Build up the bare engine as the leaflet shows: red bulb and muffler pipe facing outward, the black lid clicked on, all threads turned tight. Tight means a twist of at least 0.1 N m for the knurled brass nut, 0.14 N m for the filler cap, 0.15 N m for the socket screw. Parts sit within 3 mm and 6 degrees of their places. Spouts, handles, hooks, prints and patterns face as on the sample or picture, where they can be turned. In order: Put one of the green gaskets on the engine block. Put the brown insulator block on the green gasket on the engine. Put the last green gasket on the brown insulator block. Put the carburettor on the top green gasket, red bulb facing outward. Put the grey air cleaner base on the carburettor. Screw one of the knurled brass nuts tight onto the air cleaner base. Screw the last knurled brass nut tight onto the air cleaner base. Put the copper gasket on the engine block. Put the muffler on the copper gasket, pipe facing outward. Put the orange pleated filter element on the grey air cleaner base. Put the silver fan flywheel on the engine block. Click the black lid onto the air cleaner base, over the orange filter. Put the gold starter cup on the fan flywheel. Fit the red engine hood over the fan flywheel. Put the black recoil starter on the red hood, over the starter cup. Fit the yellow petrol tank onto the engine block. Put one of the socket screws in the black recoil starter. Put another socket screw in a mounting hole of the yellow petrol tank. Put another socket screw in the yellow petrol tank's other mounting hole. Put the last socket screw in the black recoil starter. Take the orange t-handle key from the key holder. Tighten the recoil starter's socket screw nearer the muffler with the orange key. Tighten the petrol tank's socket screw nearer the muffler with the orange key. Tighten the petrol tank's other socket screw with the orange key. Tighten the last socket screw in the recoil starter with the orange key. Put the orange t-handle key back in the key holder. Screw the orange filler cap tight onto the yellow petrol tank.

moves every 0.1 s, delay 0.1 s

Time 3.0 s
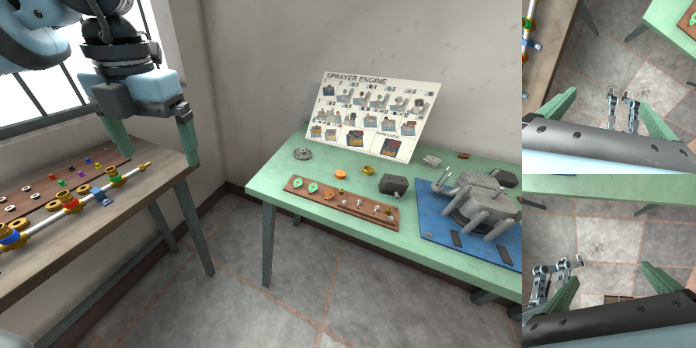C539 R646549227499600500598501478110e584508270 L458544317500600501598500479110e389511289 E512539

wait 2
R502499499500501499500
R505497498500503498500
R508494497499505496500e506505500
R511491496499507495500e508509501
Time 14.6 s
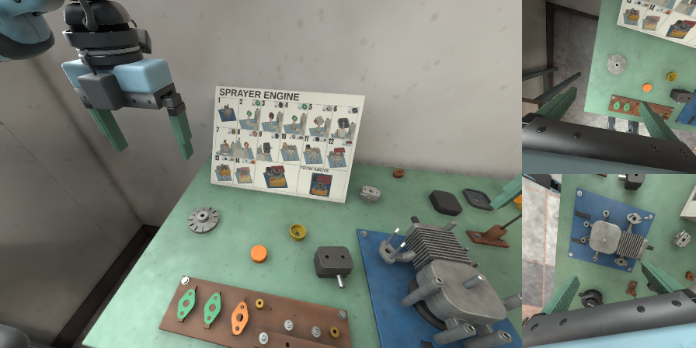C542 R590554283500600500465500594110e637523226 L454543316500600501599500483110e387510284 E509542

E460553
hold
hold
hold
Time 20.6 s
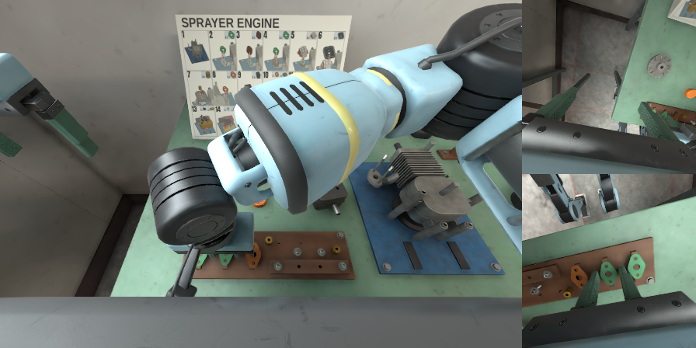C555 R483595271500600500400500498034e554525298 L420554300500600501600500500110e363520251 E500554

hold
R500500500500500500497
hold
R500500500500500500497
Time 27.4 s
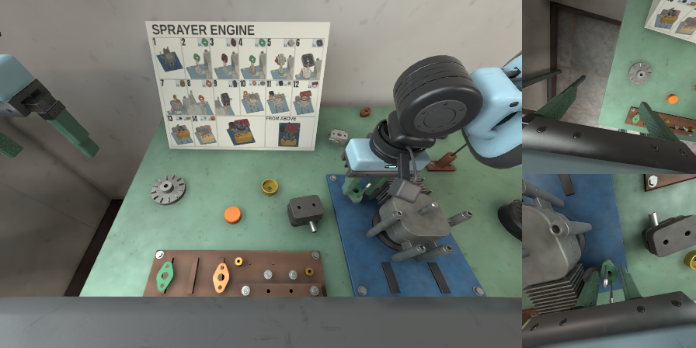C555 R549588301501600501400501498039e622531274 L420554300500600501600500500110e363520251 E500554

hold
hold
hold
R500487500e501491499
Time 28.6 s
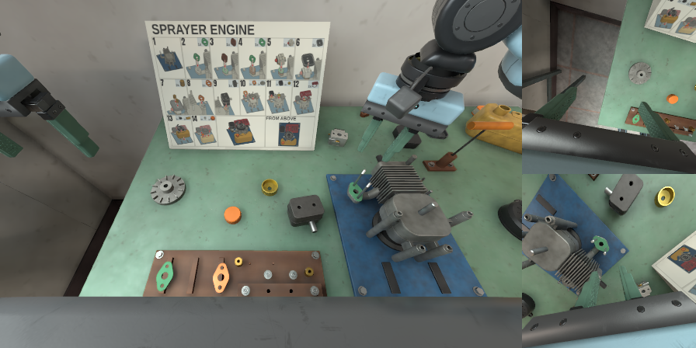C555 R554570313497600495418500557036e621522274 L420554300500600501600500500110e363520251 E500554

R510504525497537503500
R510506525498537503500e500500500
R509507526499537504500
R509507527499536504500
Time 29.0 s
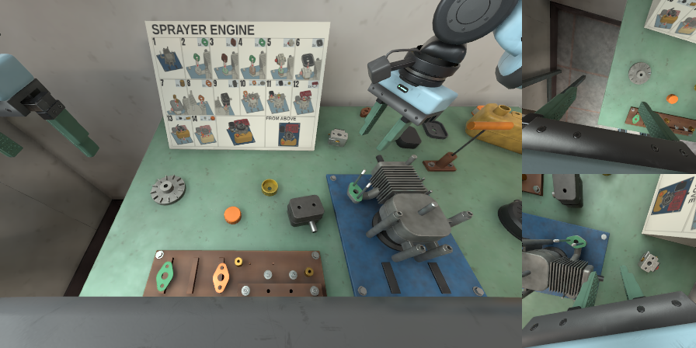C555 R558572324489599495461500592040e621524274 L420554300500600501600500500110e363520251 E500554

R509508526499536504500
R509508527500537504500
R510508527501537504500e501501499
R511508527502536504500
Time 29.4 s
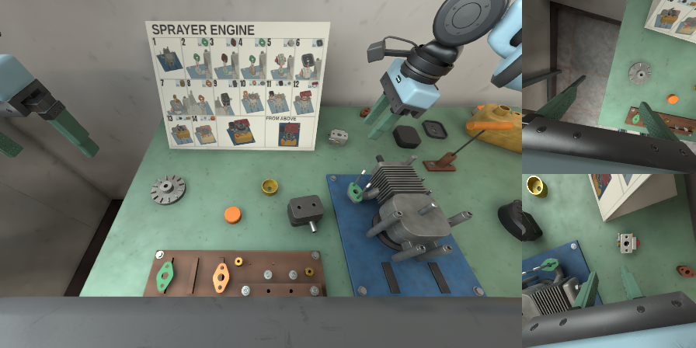C555 R562576336482598503516500599040e621526275 L420554300500600501600500500110e363520251 E500554

R511508527502536504500
R511509528502537504500
R511508528503537503500
R511509527503537503500e495498504
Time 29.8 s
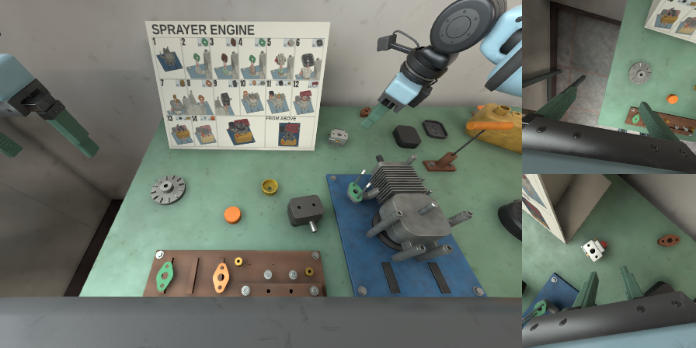C555 R566580348482597516566500575040e621527275 L420554300500600501600500500110e363520251 E500554

R512509527503537502500
R512507527504537502500
R513508527504537502500
R513508527504536501500
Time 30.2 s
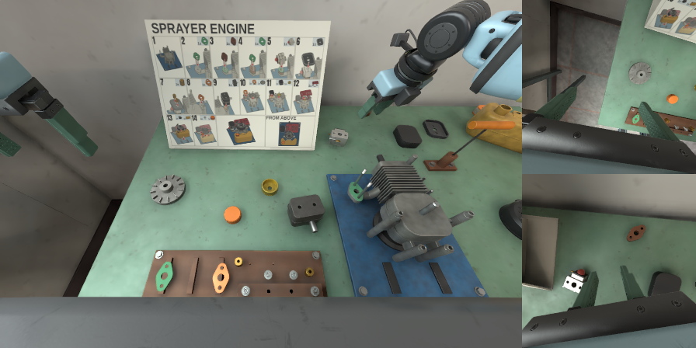C555 R571583360492595529596500528040e618527278 L420554300500600501600500500110e363520251 E500554

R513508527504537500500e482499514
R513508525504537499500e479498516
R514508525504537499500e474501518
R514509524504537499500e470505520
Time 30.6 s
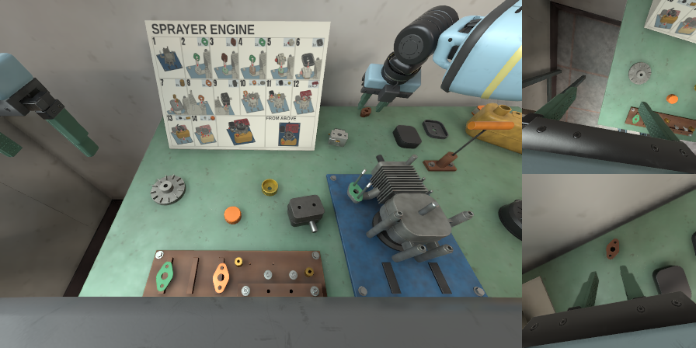C555 R577587371510594534596499473040e610527284 L420554300500600501600500500110e363520251 E500554

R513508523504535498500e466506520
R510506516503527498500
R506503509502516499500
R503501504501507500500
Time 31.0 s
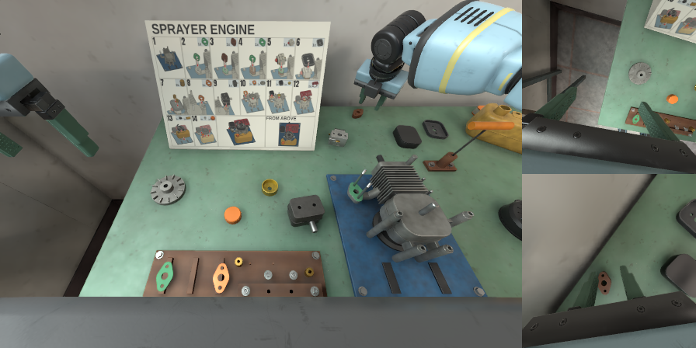C555 R582590380527592530575499433040e597530292 L420554300500600501600500500110e363520251 E500554

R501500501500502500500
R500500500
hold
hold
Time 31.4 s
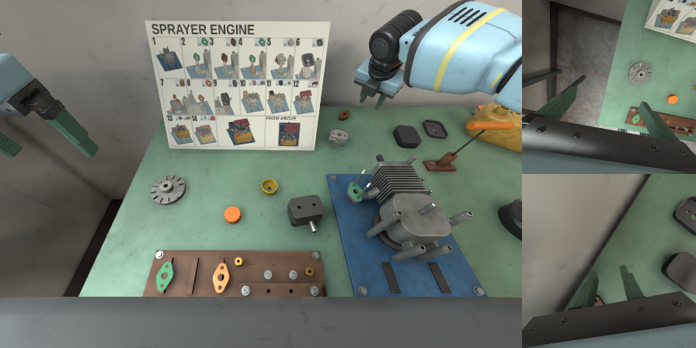C555 R582590381528591529572500431040e595530293 L420554300500600501600500500110e363520251 E500554

hold
R500492499
R500485495
R500487483
R499494470
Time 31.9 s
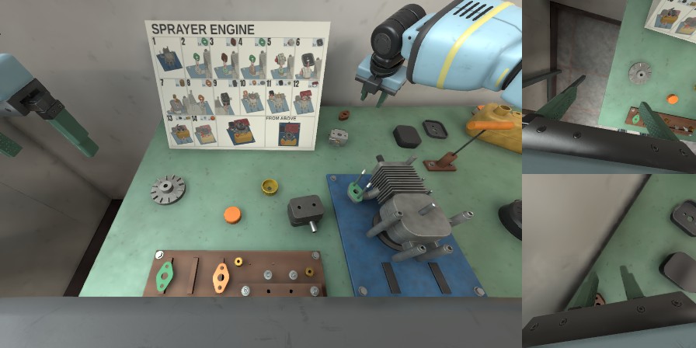C555 R582587380529591529572499431040e596529292 L420554300500600501600500500110e363520251 E500554

R499499463e531490481
R499502464e527491482
R499503473
R499503483
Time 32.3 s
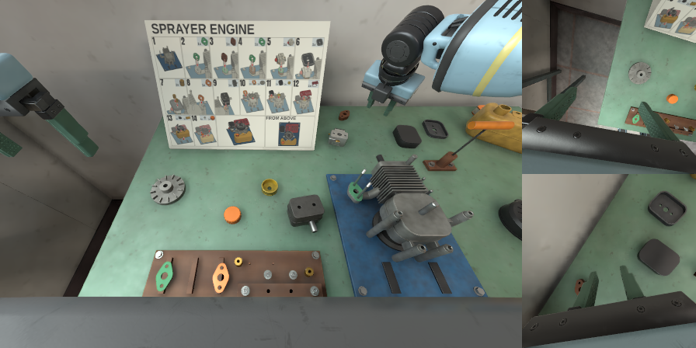C555 R582585365529591530572500431040e608524285 L420554300500600501600500500110e363520251 E500554

R500502492
hold
hold
hold
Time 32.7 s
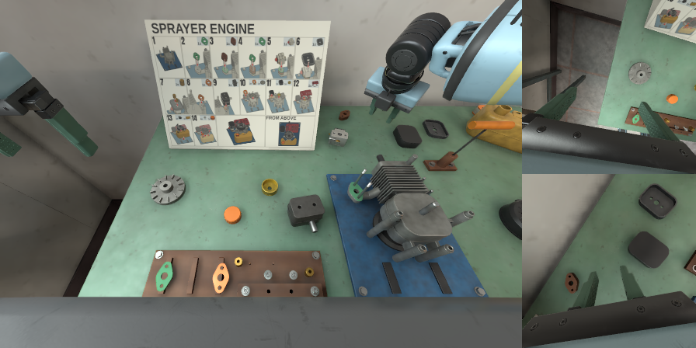C555 R582586361529591529572500431040e611524282 L420554300500600501600500500110e363520251 E500554

B502498500
B507491500
B513483500
R502502502 B518476500
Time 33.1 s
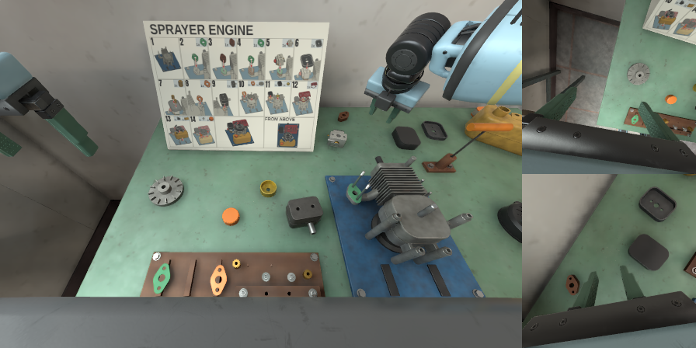C554 R582586361529591529572499431040e611524282 L420554300500600501600500500110e363520251 E500554

B520474499
B518477499
B512484500
hold
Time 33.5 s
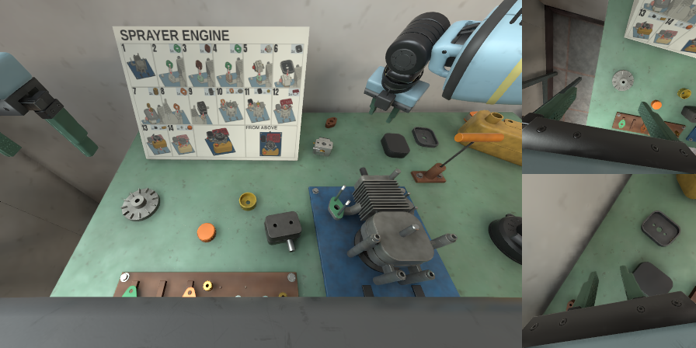C555 R582586361528591529572499431040e610524281 L420554300500600501600500500110e362519250 E500554

hold
hold
hold
hold
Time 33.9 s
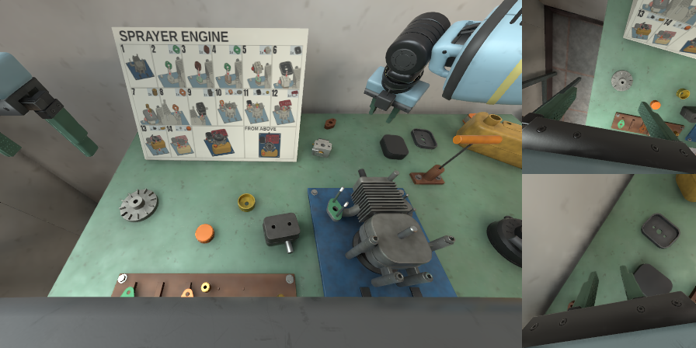C555 R582586361529591529572499431040e612524283 L420554300500600501600500500110e363520252 E500554

hold
hold
hold
hold
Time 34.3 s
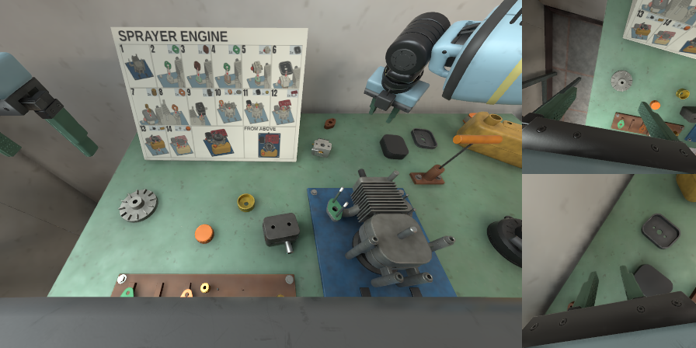C555 R582586361529591529572499431040e611524283 L420554300500600501600500500110e363520251 E500554

R490498502497500503500
R478495503494500506500
R465493505491499509500
R457491507488500511500
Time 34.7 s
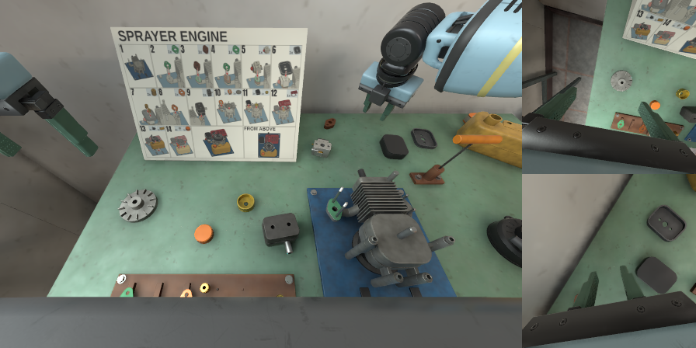C555 R576585362523595523572499431040e608524285 L420554300500600501600500500110e363520251 E500554

R453490507487500512500
R454492507487499512500e459503519
R462507505489499510500e463509515
R472522504493500507500e472515512
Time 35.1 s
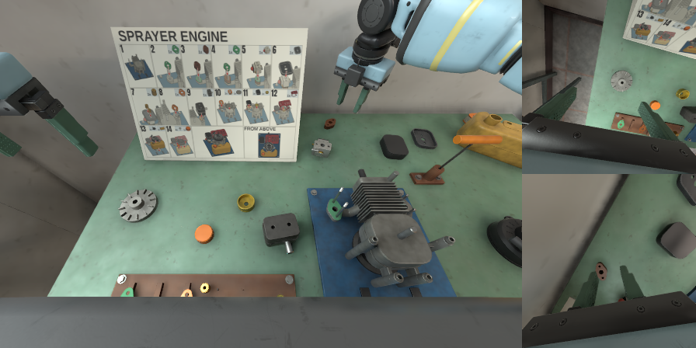C555 R556581365506600504573499431040e592526293 L420554300500600501600500500110e363520251 E500554

R486526503496500504500e485516506
R496519501e495510503
R501509500
R501503500
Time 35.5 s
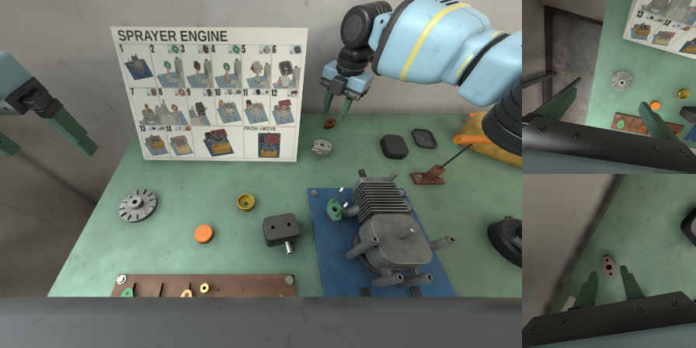C555 R550591365501600499573498432040e584531296 L420554300500600501600500500110e363520251 E500554

hold
hold
R500510500
R500519500501500500500
R500518501
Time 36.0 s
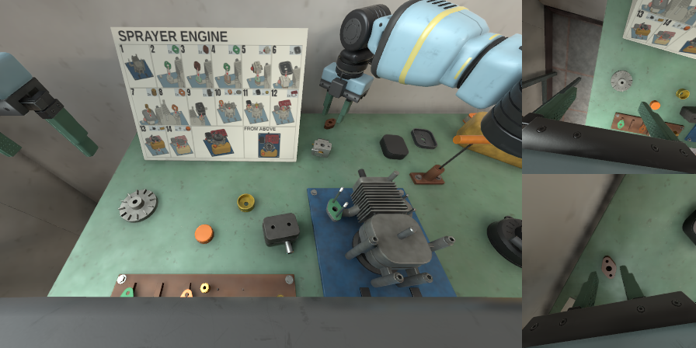C555 R551592365501600499573499432040e584532297 L420554300500600501600500500110e363520251 E500554

R500510501
R500504500
hold
hold
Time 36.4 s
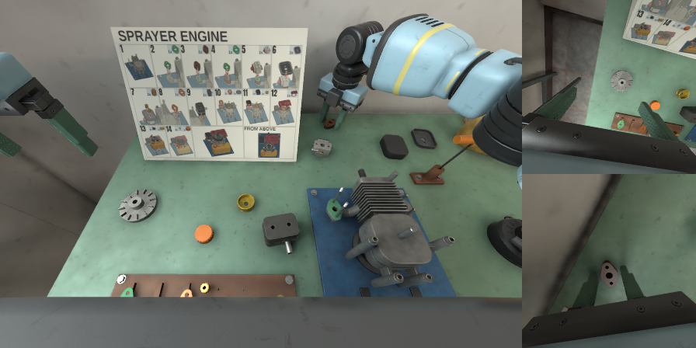C555 R550598365501600500573499432040e585535297 L420554300500600501600500500110e363520251 E500554

R500500500500500500460
hold
hold
hold
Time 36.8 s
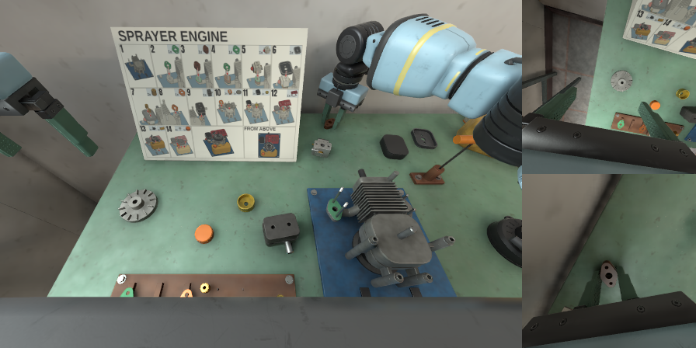C555 R550598365501600500573499432028e585535297 L420554300500600501600500500110e363520251 E500554

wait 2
R500488500
R500474499
R499459497500499500500
R498454492500498500500e505474496 Le500500500
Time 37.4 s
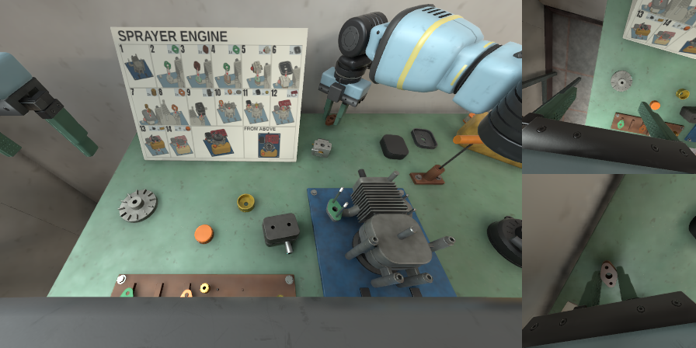C555 R550592365501600500573499432028e585533296 L420554300500600501600500500110e363520251 E500554

R495465478500493500500e518476491
R492481462499489500500
R491489452499486500500
R490490448499485500500
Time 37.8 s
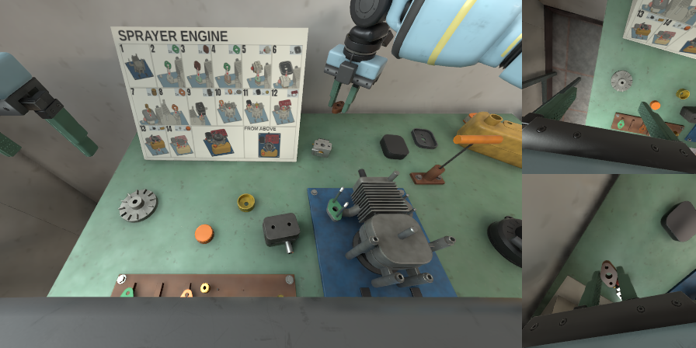C555 R549577356501600500579499439028e593523293 L420554300500600501600500500110e363520251 E500554

R489492446499484500500e528493484
R488492446499484500500e523492485
R488492446499484501500e519491486
R488493445499484500500
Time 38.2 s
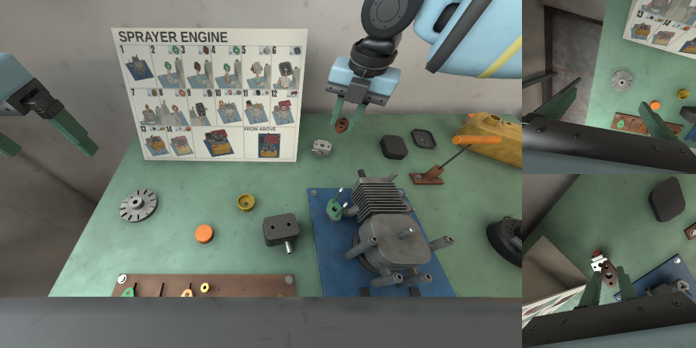C555 R544573333501600501591499459028e605520286 L420554300500600501600500500110e363520251 E500554

R488492445499484500500
R488492445499484500500
R489494446499484500500
R489497446499484500500e505493494
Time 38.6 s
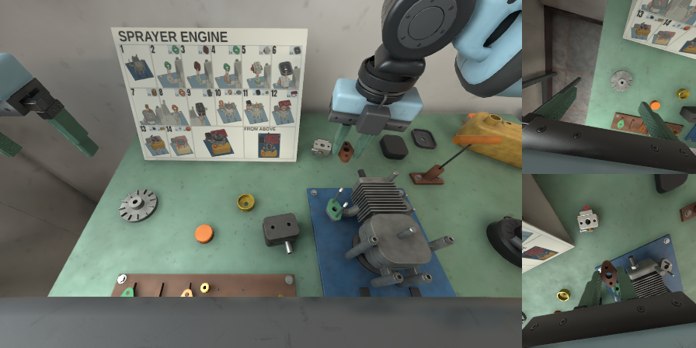C555 R540570309501600501598499482028e611518281 L420554300500600501600500500110e363520251 E500554

R490503457499487500500
R494508474499492500500
R497508488499496501500
hold
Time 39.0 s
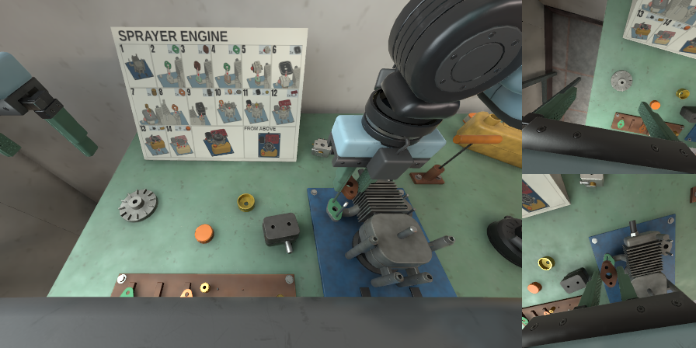C555 R537570291502600500600498501028e612516280 L420554300500600501600500500110e363520252 E500554

hold
hold
hold
R499502501
R499504501
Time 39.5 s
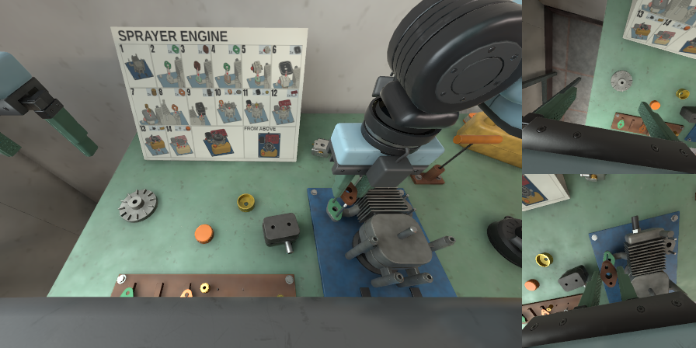C555 R536571290501600500600499502028e613517279 L420554300500600501600500500110e363520251 E500554

R499504500
R500504499
R500500500
hold
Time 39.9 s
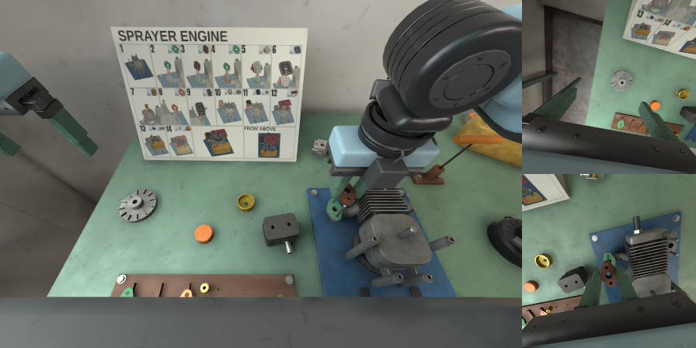C555 R536573291501600500600499502028e612517280 L420554300500600501600500500110e363520251 E500554

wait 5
R500500499
R501501499
hold
R500501500
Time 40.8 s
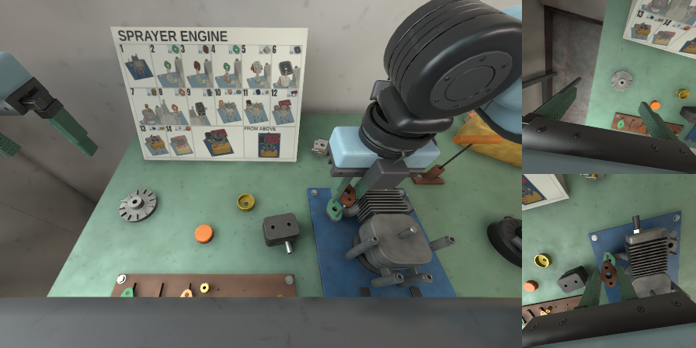C555 R536573290501600500600499502028e613518280 L420554300500600501600500500110e363520251 E500554

hold
R499501500
hold
hold
hold
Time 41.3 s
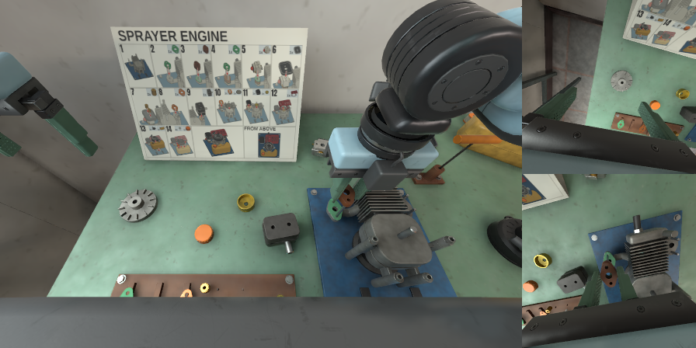C555 R536573290501600500600499502028e612518280 L420554300500600501600500500110e363520251 E500554

hold
R500501500500500499500
R500501500500501499500
R500501500500502500500
R501501500
R501501501500501500500
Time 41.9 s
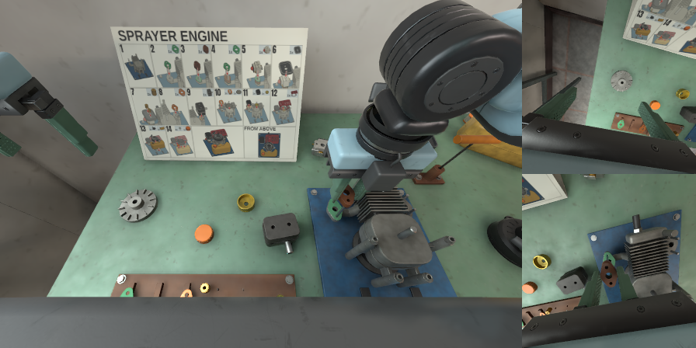C555 R536573290502600500600498500028e612518280 L420554300500600501600500500110e363520251 E500554

hold
hold
R500508501
R500515501
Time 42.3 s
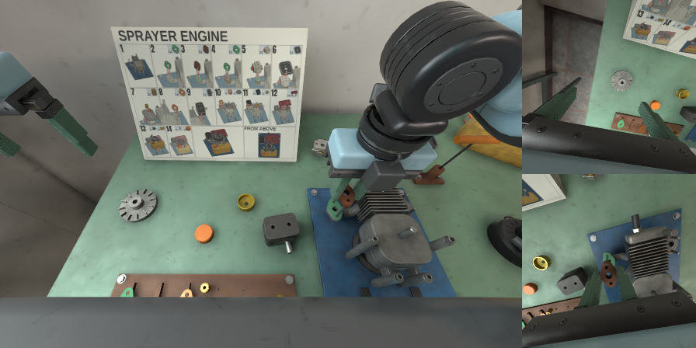C555 R536574290502600500600498500028e612518280 L420554300500600501600500500110e363520251 E500554

R500519501500499500500
R500519500
R500518500500499501500
R499517500
